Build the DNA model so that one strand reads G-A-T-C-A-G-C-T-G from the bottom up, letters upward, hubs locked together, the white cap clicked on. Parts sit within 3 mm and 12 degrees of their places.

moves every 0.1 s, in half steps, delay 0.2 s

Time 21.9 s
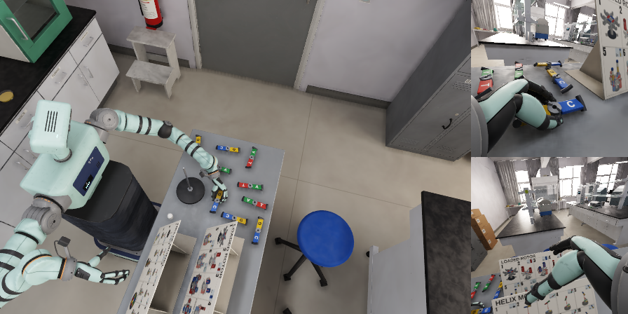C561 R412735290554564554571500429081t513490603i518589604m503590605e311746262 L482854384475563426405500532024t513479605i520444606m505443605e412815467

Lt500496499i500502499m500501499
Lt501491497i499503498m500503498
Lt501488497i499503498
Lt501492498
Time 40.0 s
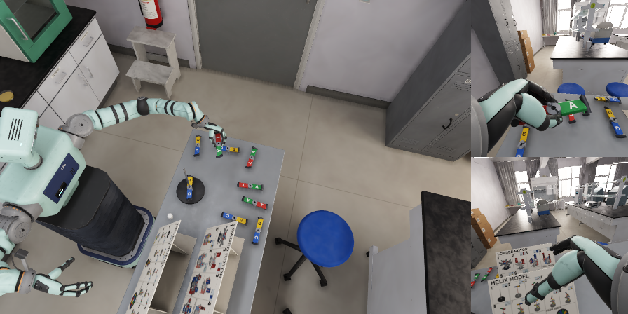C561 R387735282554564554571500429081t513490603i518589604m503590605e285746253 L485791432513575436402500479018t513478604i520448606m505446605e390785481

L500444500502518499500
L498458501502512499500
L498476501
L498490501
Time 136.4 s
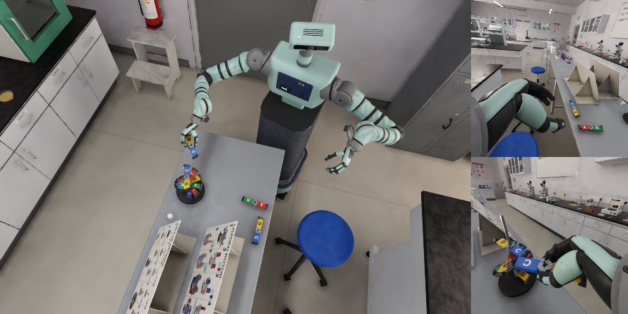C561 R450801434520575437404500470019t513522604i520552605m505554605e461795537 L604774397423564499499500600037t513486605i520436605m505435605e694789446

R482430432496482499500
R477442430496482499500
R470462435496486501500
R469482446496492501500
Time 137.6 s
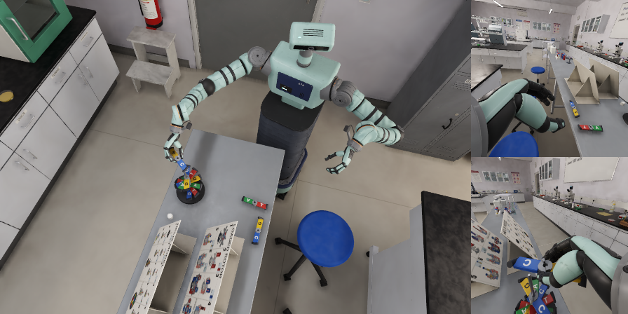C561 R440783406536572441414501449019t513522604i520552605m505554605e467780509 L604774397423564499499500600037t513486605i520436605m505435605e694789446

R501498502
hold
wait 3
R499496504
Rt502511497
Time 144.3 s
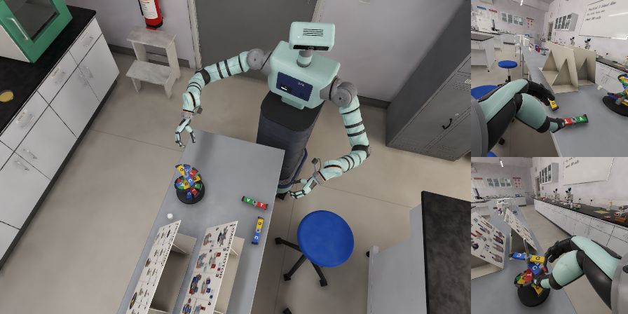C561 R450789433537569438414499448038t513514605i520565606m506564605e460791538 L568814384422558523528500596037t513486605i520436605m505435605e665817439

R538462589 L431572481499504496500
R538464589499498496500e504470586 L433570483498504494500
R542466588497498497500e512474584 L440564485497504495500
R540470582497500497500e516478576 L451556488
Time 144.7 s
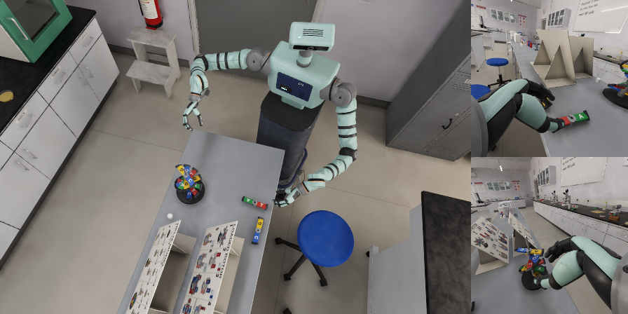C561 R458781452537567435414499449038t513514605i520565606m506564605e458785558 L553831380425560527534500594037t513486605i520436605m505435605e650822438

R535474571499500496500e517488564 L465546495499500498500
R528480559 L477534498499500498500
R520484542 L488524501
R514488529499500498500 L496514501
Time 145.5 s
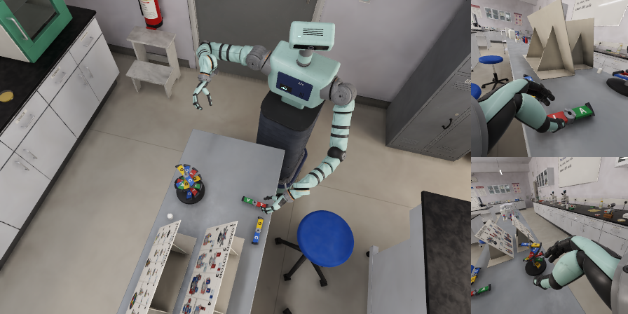C561 R468774474539564434414500450038t513514605i520565606m506564605e464782580 L541846378427562528536500593037t513486605i520436605m505435605e636824438

hold
R505496503
hold
L504498499
hold
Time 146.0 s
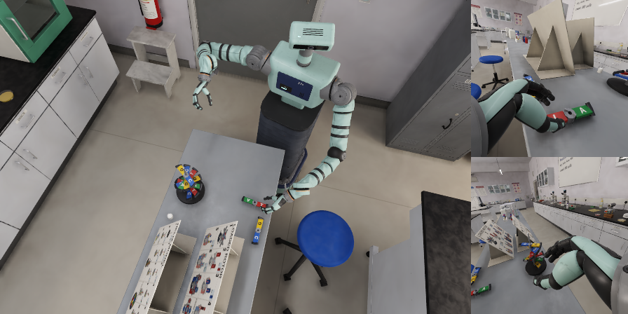C561 R468774474539564434414500449038t513514605i520565606m506564605e464782580 L541846378427562528535500594037t513486605i520436605m505435605e636824438

hold
L502496501
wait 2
L493502506
L482508509
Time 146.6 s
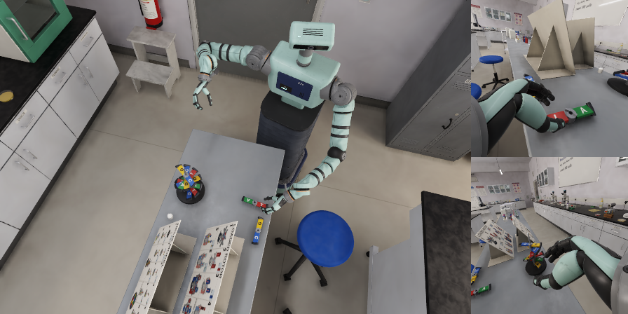C561 R468774474539564434414500449038t513514605i520565606m506564605e464782580 L541846378427562528535500594037t513486605i520436605m505435605e636824438

L473516513
L467524515t500497500i500501500m500502500
L469524515t500494500i500504500m500505500
L474520513t500494500
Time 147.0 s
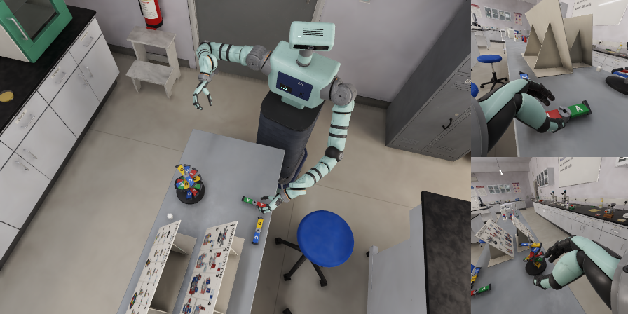C561 R468774474539564434414500449038t513514605i520565606m506564605e464782580 L536849380427562528535500593037t513486605i520436605m505435605e633824439

L484512508t500494500i500505500m500505500
L493504504t500495500i500504500m500505500
L499500502t500495500i500504500m500505500
L501498502t500495500i500504500m500505500
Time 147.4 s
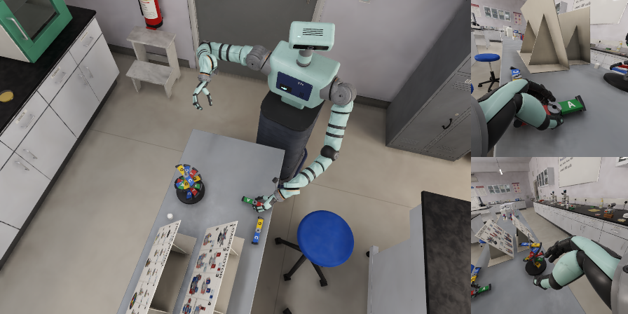C561 R468774474539564434414500449038t513514605i520565606m506564605e464782580 L531854382427562528535500593026t513479605i520440605m505441605e628825440

Lt500500499i500504500m500500499
Li500504500
Lt500494499i499500500m500503499
Lt501489498i499501499m500505499
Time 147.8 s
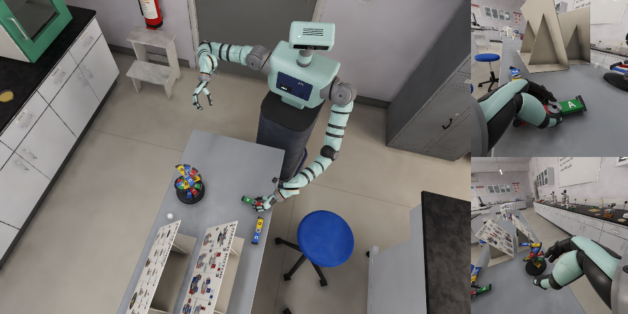C561 R468774474539564434414500449038t513514605i520565606m506564605e464782580 L531854382427562528535500594022t513478605i521444605m505443606e627825440

hold
L502486501t500491498i500503499m500505499
L502472501
L515462500498498501500m500506498
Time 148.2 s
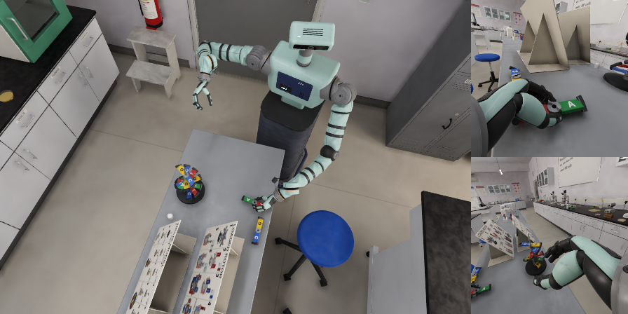C561 R468774474539564434414500449038t513514605i520565606m506564605e464782580 L530854382427562528535500594020t513476605i520443605m505443605e627825440

L532458498498494499500
L553452496499490498500
L569446496500488500500t501490497i499504499m500507497
L579444495500486500500t501489497
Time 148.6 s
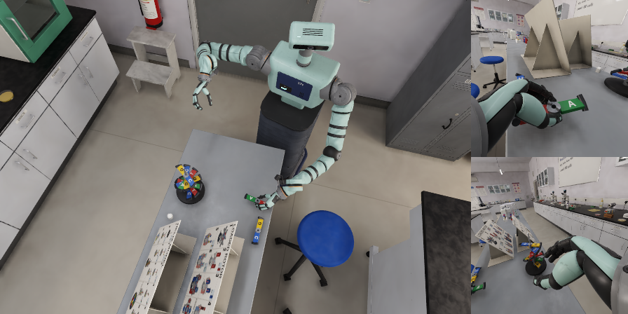C561 R468774474539564434414500449038t513514605i520565606m506564605e464782580 L535846381426563525532501595020t513476605i520444605m505443606e631825440

L585444494499484498500i499505499
L585444494501482498500
L587442491501480498500m500507498
L586442490499480498500
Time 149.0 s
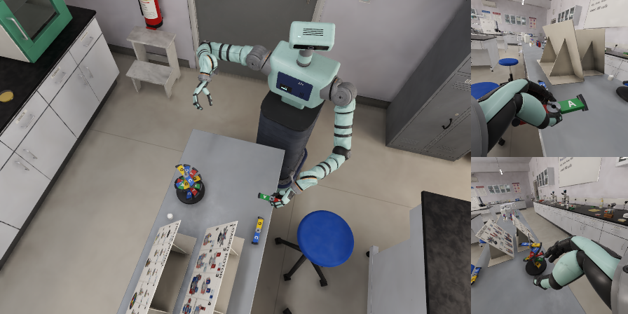C561 R468774474539564434414500449038t513514605i520565606m506564605e464782580 L552834380425564515520501598019t513476604i520444605m505444605e644826442

L586442490499480498500e547494506
L586442490499480498500
L586442488499480498500
L585442486501480498500
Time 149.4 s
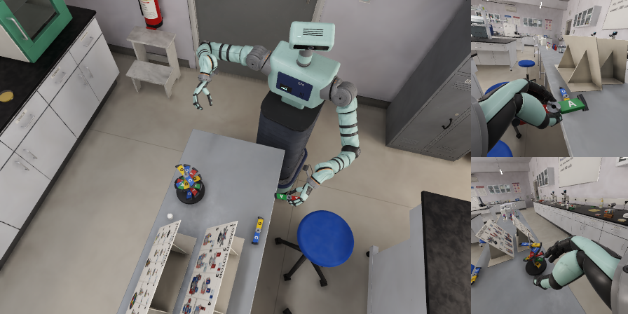C561 R468774474539564434414500449038t513514605i520565606m506564605e464782580 L571822377424565503505501600019t513476604i520444605m505444605e656825443

L585442486501480498500
L585442486499480498500
L585444484499482498500
L587444483502484499500
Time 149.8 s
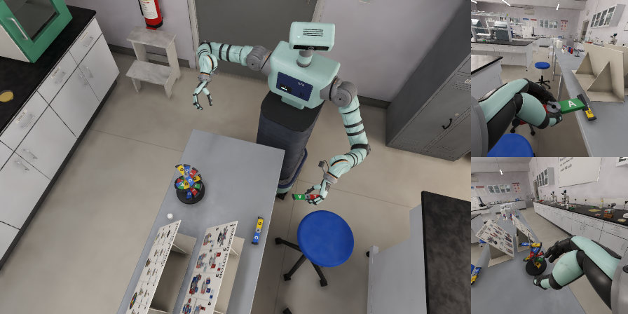C561 R468774474539564434414500449038t513514605i520565606m506564605e464782580 L590810373426566492489501599019t513476604i520444605m505444605e666820443

L587444485502484499500
L588446487499484498500
L588446487499486498500e537468507
L586446490501486498500e533468506
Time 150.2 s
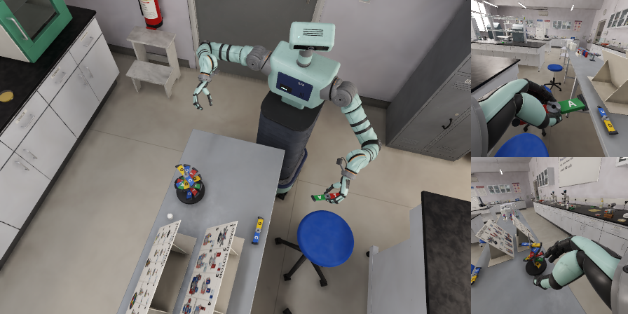C561 R468774474539564434414500449038t513514605i520565606m506564605e464782580 L609798369428567483477500597019t513476604i520444605m505444605e677812444

R501498502 L586446490499488498500
L586448490499488498500
L586450488500490500500t500489497i499504499m499508497
L576454490500492500500
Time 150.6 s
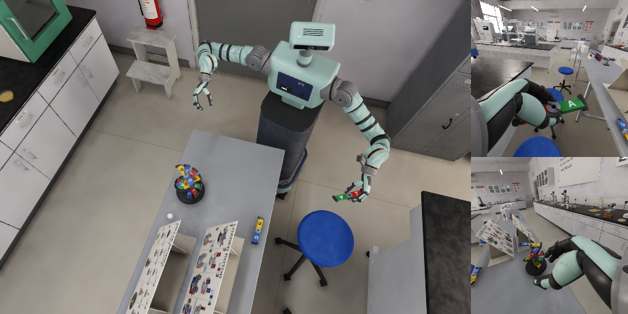C561 R468774474539564434414500449038t513514605i520565606m506564605e464782580 L628787366431568476467500595019t513476604i520444605m505444605e685805446

L564462493499492498500
L548470495499494498500e508484500
L534476497
L520486499500498500500
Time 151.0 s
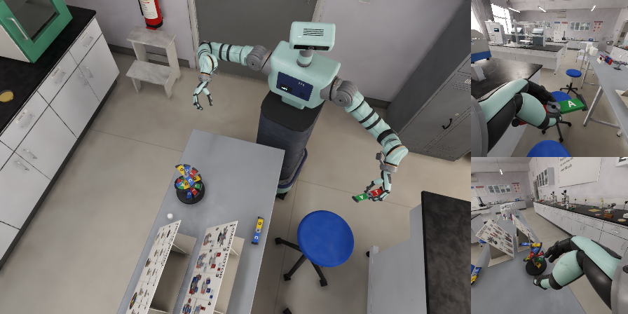C561 R468774474539564434414500449038t513514605i520565606m506564605e464782580 L644778364432568472462500592019t513476604i520444605m505444605e691798448

hold
hold
hold
hold
hold
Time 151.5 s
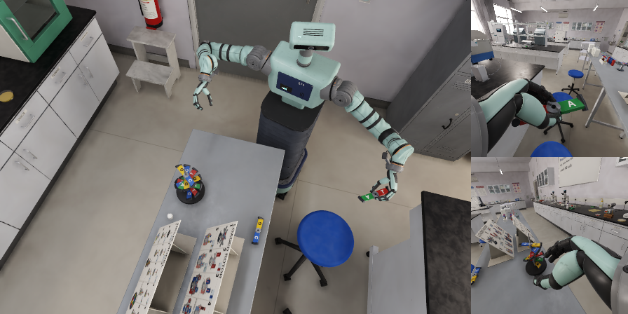C561 R468774474539564434414500449038t513514605i520565606m506564605e464782580 L647776363433568471461500592019t513476604i520444605m505444605e692797447

L499496504
hold
L499496502
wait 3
B500493497
Lt499490497i500504499 B499480491
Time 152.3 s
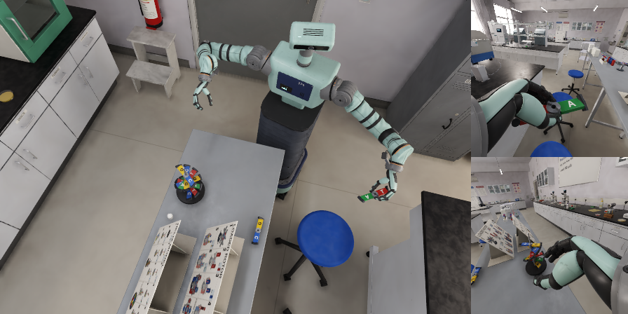C561 R468774474539564434414500449038t513514605i520565606m506564605e464782580 L647776363433568471461500592019t513476604i520444605m505444605e692797447

B499466484
B498454478
L485488512 B497447474
B497445473
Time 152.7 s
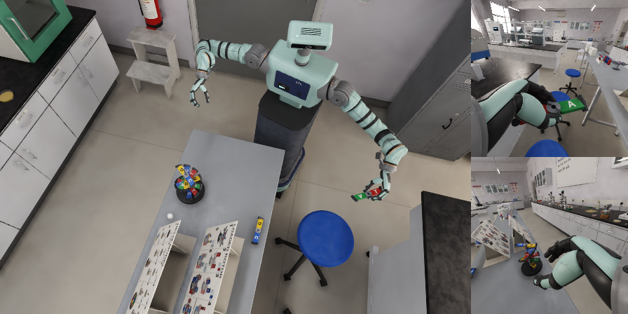C561 R462774480537565433412500452038t513514605i520565606m506564605e458782588 L637777365431568473463499593019t512476604i520444605m505444605e683796449

B498448475
B498456479
B499469485
B499485493
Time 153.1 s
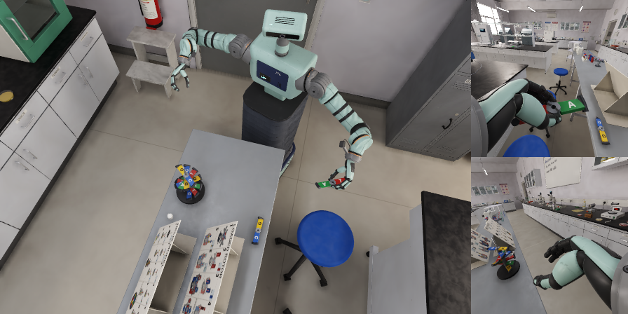C561 R436775506532564430409501459038t513514605i520565606m506564605e444782611 L601775377430568478471501596019t512476604i520444605m505444605e657797455

B502493495
Lt501490497m500508496 B508489488
B515479479
B521470469
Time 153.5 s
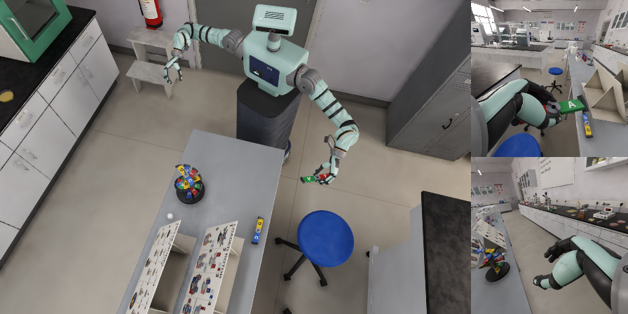C561 R428774515530564429408500462038t513514605i520565606m506564605e438781620 L590776381429568480474500596019t512476604i520444605m505444605e646797457

B526461461
B531454454
B534450450
B534448448
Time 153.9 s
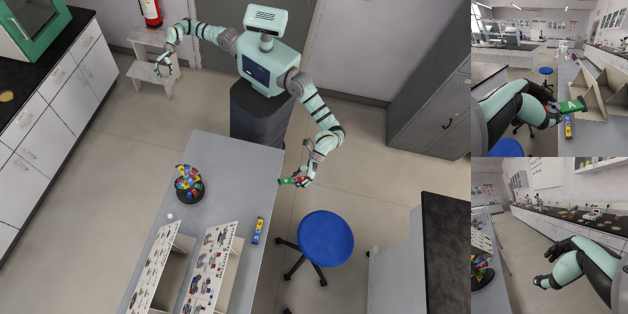C561 R410774527523564427405500470038t513514605i520565606m506564605e430783632 L559776379428568487482500598019t512476604i520445605m505444604e622796451

B534447448
B533449449
B530454454
B526460460
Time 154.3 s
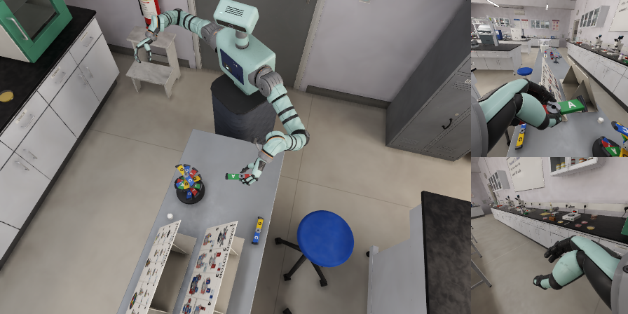C561 R380774553511564424401500486038t513514605i520565606m506564605e416782654 L505776383427568499498500600019t512476604i520445605m505444604e578797445

B521469468
B515478477
B508488488
hold
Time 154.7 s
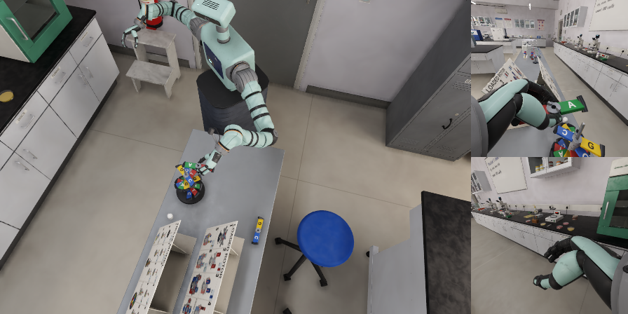C561 R359775578502564423400501498038t513514605i520565606m506564605e409782672 L462776395428569507510501599019t512476604i520445605m505444604e543797445

hold
hold
hold
hold
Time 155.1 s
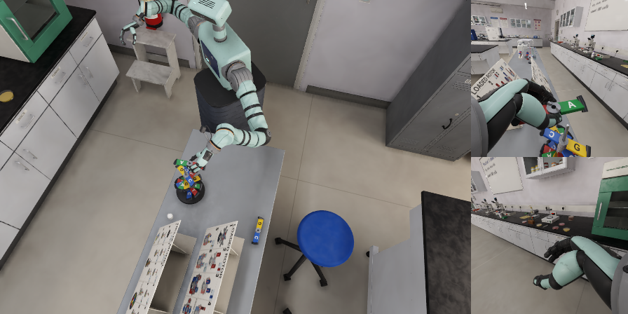C561 R358774582500564423400500500038t513514605i520565606m506564605e408782676 L456776396427568509513500599019t512476604i520445605m505444604e537797446

hold
hold
hold
hold
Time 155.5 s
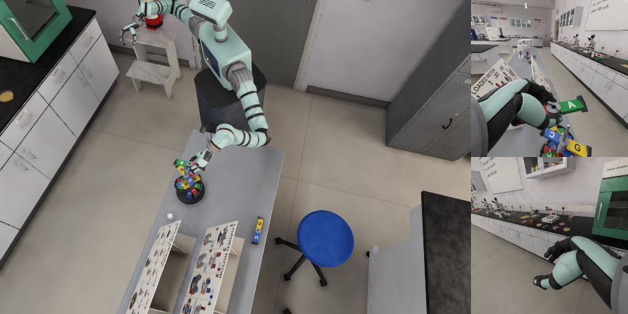C561 R357774581500564423400500500038t513514605i520565606m506564605e407782676 L456776396427568509513500599019t512476604i520445605m505444604e537797446

hold
L501508502
L498516501
L498520501t502489498
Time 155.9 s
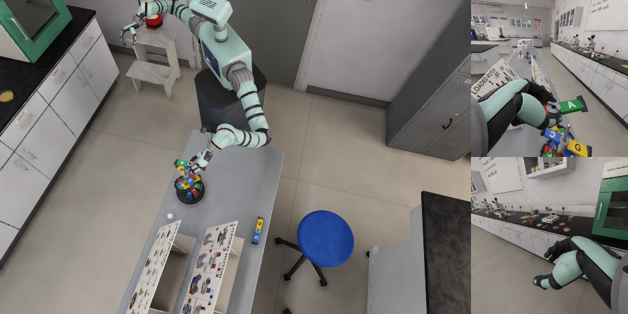C561 R358774581500564423400500500038t513514605i520565606m506564605e408782675 L456776396427568509513500599019t512476604i520445605m505444604e537797446

L500520500500498500500
L502516501
L502510501
L501504502
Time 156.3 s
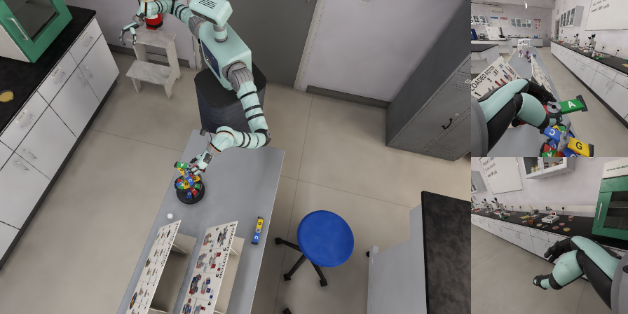C561 R358774581500564423400500500038t513514605i520565606m506564605e408782675 L455781396427568509512500599019t513476605i520445605m505445604e537800447

L501502502
Lt499489497m500507498
hold
hold
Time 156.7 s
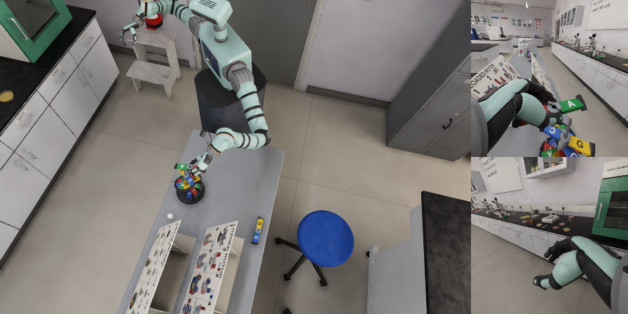C561 R358774581500564423400500500038t513514605i520565606m506564605e408782675 L455783396427568508512500599019t514476605i520445605m505445604e537802448

L493496506500502500500
L482496511500504500500
L471498516499506502500
L467502517497508503500
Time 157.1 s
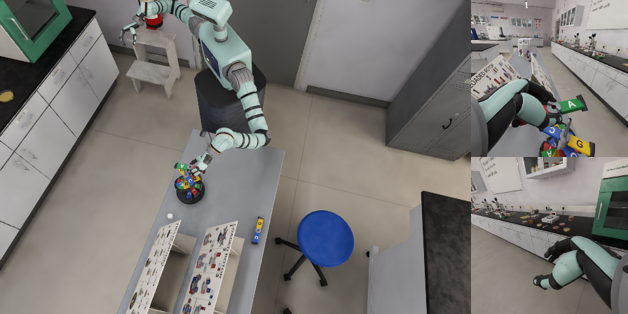C561 R358774581500564423400500500038t513514605i520565606m506564605e408782675 L455783396427568509512500599019t513476605i520445605m505444605e537801448

L473504515497508503500
L482508511499506502500
L493508506
L501506502
